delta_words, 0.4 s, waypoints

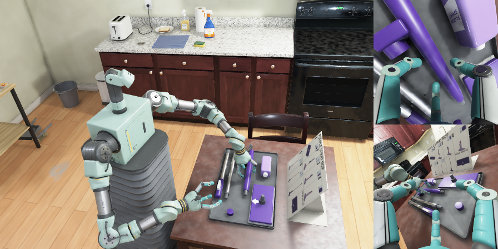R 26 1212 1061, 88 12 46, 10 89 -44, 90, tips 0 -53 146, 46 27 146, -46 27 146. L 232 1365 1353, 24 97 -4, 94 -24 -24, 65, tips 0 41 147, 35 -20 146, -35 -20 146. Base. Camera 2166, -5 59 80, 100 8 0

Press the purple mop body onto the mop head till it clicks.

R right 0 open 1t500500500i499500500m500500500 L right 3 down 15 near 1 tipaway 0 open 1i500500500m500500500 B499500500
